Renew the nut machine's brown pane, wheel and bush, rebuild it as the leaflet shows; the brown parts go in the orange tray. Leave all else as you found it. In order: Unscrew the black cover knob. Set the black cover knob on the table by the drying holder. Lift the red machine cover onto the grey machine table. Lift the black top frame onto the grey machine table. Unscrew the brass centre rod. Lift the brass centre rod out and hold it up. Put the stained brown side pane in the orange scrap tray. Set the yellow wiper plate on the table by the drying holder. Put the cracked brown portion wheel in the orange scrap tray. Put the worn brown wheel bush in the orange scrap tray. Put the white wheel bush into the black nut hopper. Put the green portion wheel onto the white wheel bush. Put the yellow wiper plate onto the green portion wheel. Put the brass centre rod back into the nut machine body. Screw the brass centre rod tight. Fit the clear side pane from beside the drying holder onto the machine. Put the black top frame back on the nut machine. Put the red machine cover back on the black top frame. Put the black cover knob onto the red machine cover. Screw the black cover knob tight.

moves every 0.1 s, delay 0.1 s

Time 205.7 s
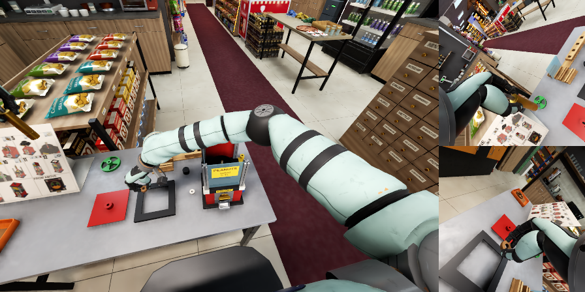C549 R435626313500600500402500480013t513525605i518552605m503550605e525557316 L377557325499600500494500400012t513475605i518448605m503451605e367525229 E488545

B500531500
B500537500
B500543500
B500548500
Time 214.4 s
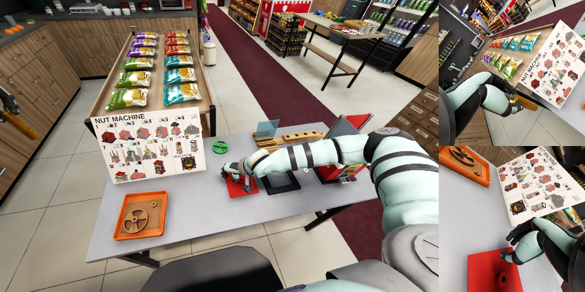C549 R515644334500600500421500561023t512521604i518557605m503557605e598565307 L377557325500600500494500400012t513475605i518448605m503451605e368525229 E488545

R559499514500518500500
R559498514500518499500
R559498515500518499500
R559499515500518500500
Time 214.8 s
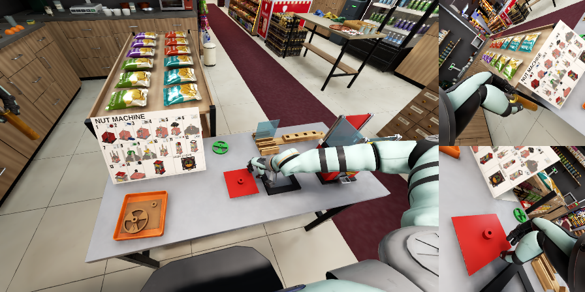C549 R541644340500600500440500580023t512521604i518557605m503557605e612560296 L377557325500600500494500400012t513475605i518448605m503451605e368525230 E488545

R559499514501518500500
R559498514501518499500
R558498514500518499500
R558498514500518500500e507489490
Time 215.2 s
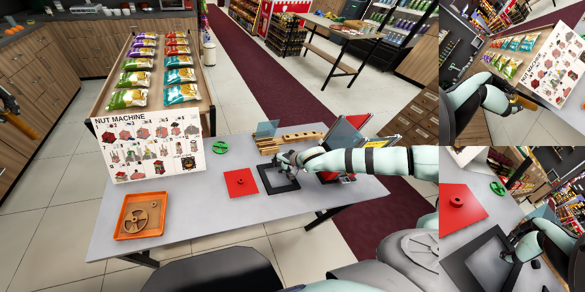C549 R567644347500600500465500594023t512521604i518557605m503557605e620555287 L377557325500600500494500400012t513475605i518448605m503451605e368525230 E488545

R558498514500517500500e504490494
R558498514500517499500e503493495
R554501513501518499500e502500497
R546506510501516500500e500504500
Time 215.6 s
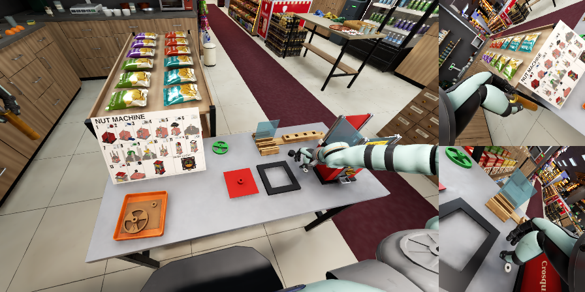C549 R593644354500600500491500600023t512521604i518557605m503557605e622550283 L377557325500600500494500400012t513475605i518448605m503451605e368525230 E488545

R530512506500509500500e498510503
R513515503500503499500e497513503
R503511500
hold
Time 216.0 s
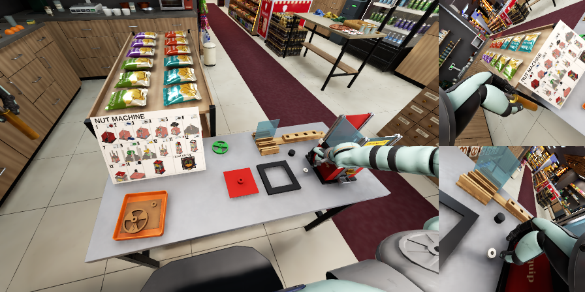C549 R607649357500600500506500600023t512521604i518557605m503557605e622553283 L377557325500600500494500400012t513475605i518448605m503451605e368525230 E488545

R500499499
hold
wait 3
R499499499
hold
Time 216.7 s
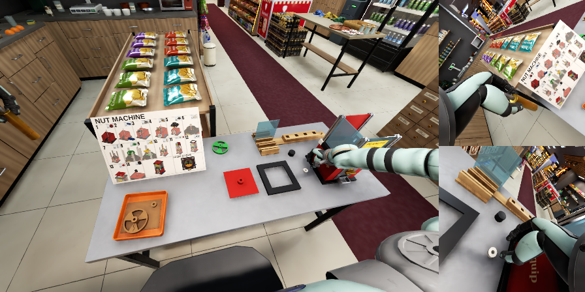C549 R607650357500600500506500600023t512521604i518557605m503557605e622555283 L377557325500600500494500400012t513475605i518448605m503451605e368525230 E488545

R499499499
hold
hold
R500507498t500497500i500503500m500503500
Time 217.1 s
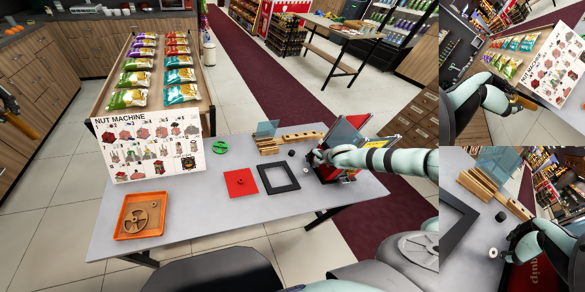C549 R607650358500600500506500600023t512521604i518557605m503557605e622555284 L377557325500600500494500400012t513475605i518448605m503451605e368525230 E488545

R499516497500500501500t500496500i500505500m500505500
R499521497
R500522497
R500517498
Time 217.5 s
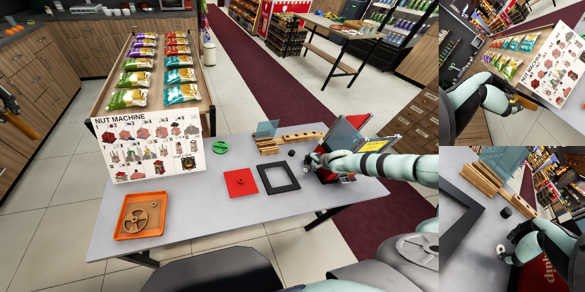C549 R607658357500600500506500600031t512518604i518561605m503561605e621560284 L377557325500600500494500400012t513475605i518448605m503451605e368525230 E488545

R500511499
R500506499
R500500499
hold
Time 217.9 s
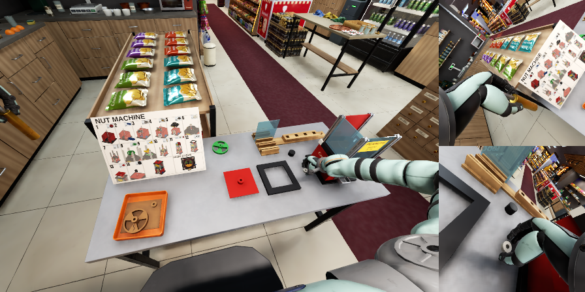C549 R607662357500600500506500600031t512518604i518562605m503562605e619565284 L377557325500600500494500400012t513475605i518448605m503451605e368525230 E488545

hold
Rt500502500i500497500m500497500
Rt500505500i500495500m500495500
hold
Rt500504500i500494500m500495500
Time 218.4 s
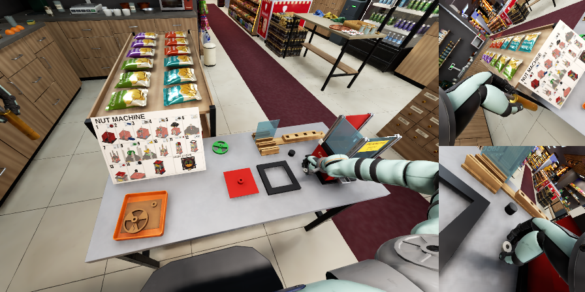C549 R607662357500600500506500600026t512520604i518560606m503558605e620566284 L377557325500600500494500400012t513475605i518448605m503451605e368525230 E488545

Rt500503500i500494500m500495500
Rt500503500i500494500m500495500
Rt500503500i500493499m500495500
Rt500503500i500493499m500495500
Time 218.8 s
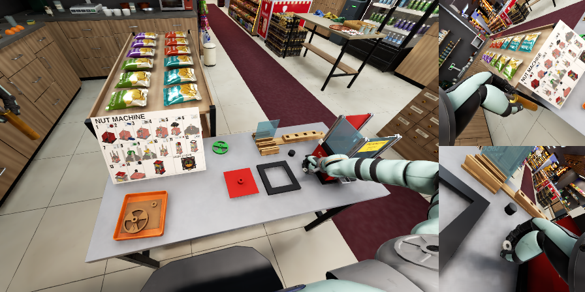C549 R607662357500600500506500600017t513524604i518556606m503553605e620566284 L377557325500600500494500400012t513475605i518448605m503451605e368525230 E488545

Rt500499500i500497499m500495500
Rt500503499i499497499m500500499
Rt501508498i499495499m501500499
Rt501512497i499493498m501499499
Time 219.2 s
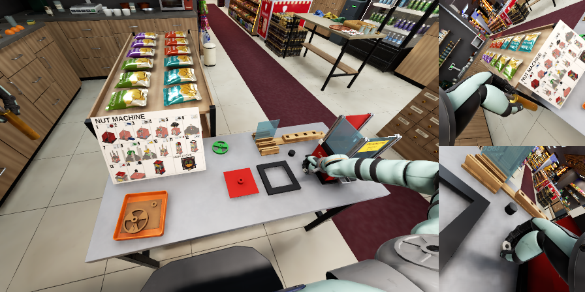C549 R607662357500600500506500600015t512524604i518553605m503550605e620565284 L377557325500600500494500400012t513475605i518448605m503451605e368525230 E488545

R500499499m500497499
R500495500i500492498
R500490500
R500484500
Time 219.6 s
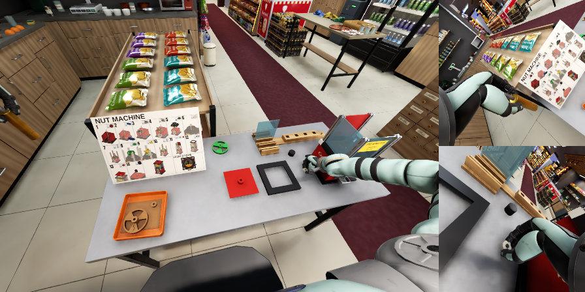C549 R606661357500600500506500600014t512525604i518553606m503550605e619565284 L377557325500600500494500400012t513475605i518448605m503451605e368525230 E488545

R500480499
R500479498
R498479498
R495479498500498500500
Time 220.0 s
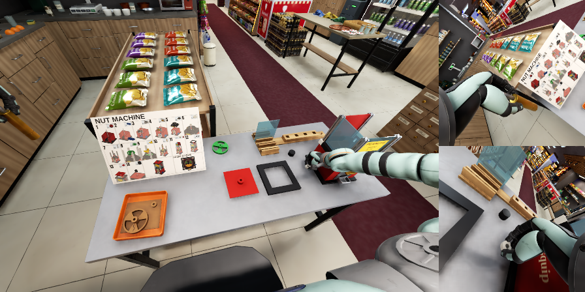C549 R606653357500600500506500600014t512525604i518553606m503550605e621559284 L377557325500600500494500400012t513475605i518448605m503451605e368525230 E488545

R491479497500495500500
R480477494500490500500
R467473492500484500500
R458469489500479500500
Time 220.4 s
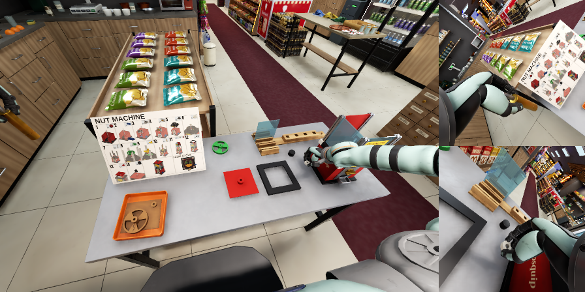C549 R599644355500600500495500600014t512525604i518553606m503550605e623551282 L377557325500600500494500400012t513475605i518448605m503451605e368525230 E488545

R452466487500476500500e497474504 Le500501501
R449466487499475501500
R448466487499474501500
R448466488500474501500
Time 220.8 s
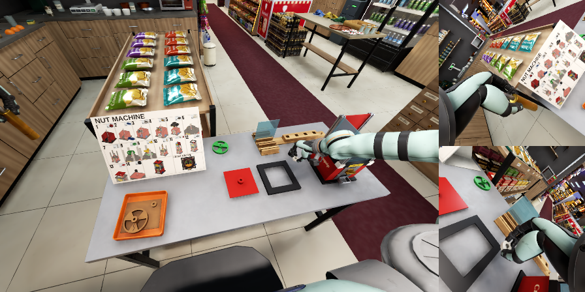C549 R578629351501600500460500592014t512525604i518553606m503550605e622540283 L377557325500600500494500400012t513475605i518448605m503451605e368525230 E488545

R449466487499475501500
R449465487499475501500
R448465487500474500500
R448465487500474500500
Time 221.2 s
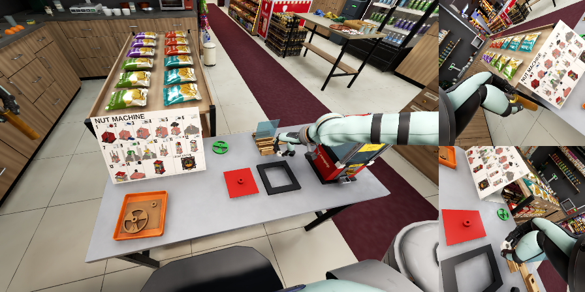C549 R556614346500600500428500570014t512525604i518553606m503550605e619533286 L377557325500600500494500400012t513475605i518448605m503451605e368525230 E488545

R448465487499474501500
R448466487499474501500
R448465488500475501500
R448465488500475501500
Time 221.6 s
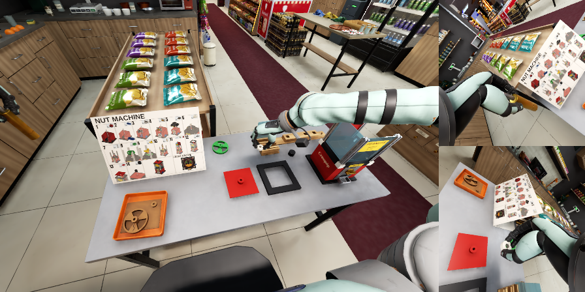C549 R533600340500600500407500537014t512525604i518553606m503550605e613531293 L377557325500600500494500400012t513475605i518448605m503451605e368525230 E488545

R450465487499475500500
R453467488499476500500e467493527
R456470489500478501500t503511497
R467477491500484501500
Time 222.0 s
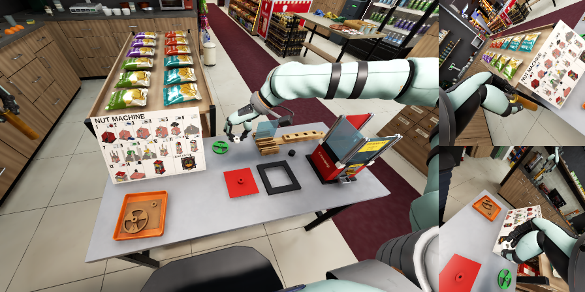C549 R511585335501600500400501501014t512525604i518553606m503550605e601528305 L377557325500600500494500400012t513475605i518448605m503451605e368525229 E488545

R479484494500489501500
R490491496
hold
R502499499500500500500
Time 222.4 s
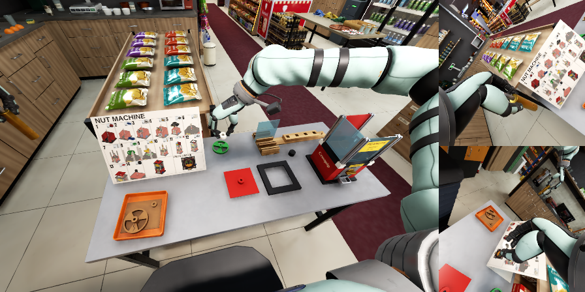C549 R503580333500600500401500487013t513525604i518553606m503550605e593527311 L377557325500600500494500400012t513475605i518448605m503451605e368525229 E488545

R502499499
hold
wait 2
Rt500510497i499492497
hold
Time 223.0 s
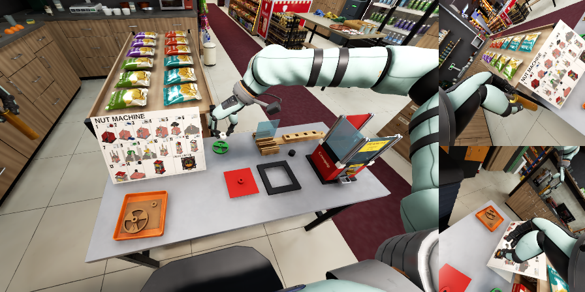C549 R503580333500600500401500486013t513525604i518553606m503550605e592527311 L377557325500600500494500400012t513475605i518448605m503451605e368525229 E488545

R503499499
hold
hold
hold
